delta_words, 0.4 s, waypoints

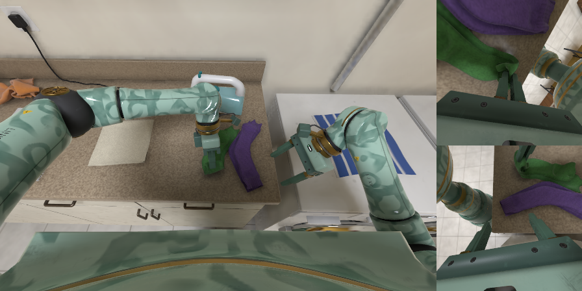R 181 463 212, -57 82 -9, -16 -1 99, 80. L -19 509 249, 6 90 -42, 14 -43 -89, 7. Base. Head 0 58. Camera 1459, 0 85 53, 100 0 0

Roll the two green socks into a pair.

R right 0 cw 1 L left 2 down 10 away 15 tipnear 14 cw 5 tipright 2 open 1 B500499500
